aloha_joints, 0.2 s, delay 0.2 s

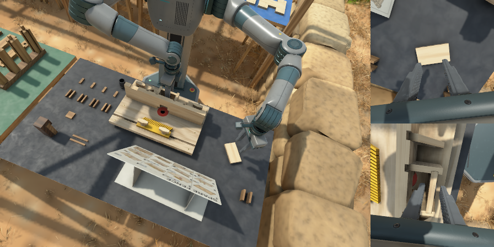R joints 107 6 -108 104 -77 71 13, 503 72 924, 0 -1 -100, -98 18 0, 33. L joints 98 49 -103 70 -83 86 -47, 705 454 928, 0 0 -100, -93 -38 0, 45. Torso joints 659. Base. Camera 1116 159 1748, -49 3 -87, -18 98 13
[1.717, 0.849, -1.797, 1.224, -1.441, 1.495, -0.823, 0.35, 1.867, 0.097, -1.889, 1.807, -1.338, 1.236, 0.228, 0.26, 0.659, 0.000, 0.000, 0.000]

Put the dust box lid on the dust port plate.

[1.613, 0.845, -1.805, 1.215, -1.471, 1.389, -0.824, 0.97, 1.941, 0.149, -1.840, 1.807, -1.254, 1.296, 0.170, 0.26, 0.660, 0.000, 0.000, 0.000]
